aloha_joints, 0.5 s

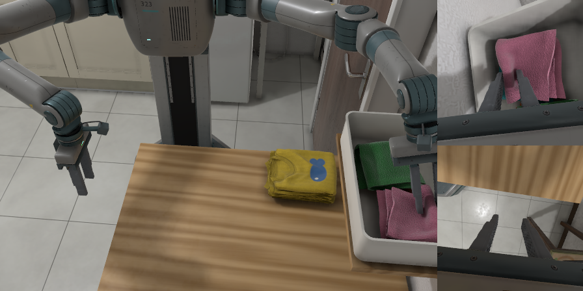R joints 106 35 -111 99 97 -75 -25, 642 -190 217, 7 0 -100, 100 -7 7, 51. L joints 106 45 -99 43 82 -76 -10, 819 636 377, 39 25 -89, -7 -95 -30, 28. Torso joints 725. Base. Camera 1388 198 1184, -68 -2 -74, -2 100 -1
[1.855, 0.791, -1.722, 0.742, 1.433, -1.324, -0.182, 0.22, 1.842, 0.613, -1.929, 1.727, 1.699, -1.308, -0.436, 0.40, 0.725, 0.000, 0.000, 0.000]

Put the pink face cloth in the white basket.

[1.879, 0.823, -1.775, 0.837, 1.309, -1.295, -0.137, 0.22, 1.842, 0.613, -1.929, 1.727, 1.699, -1.308, -0.436, 0.40, 0.725, 0.000, 0.000, 0.000]
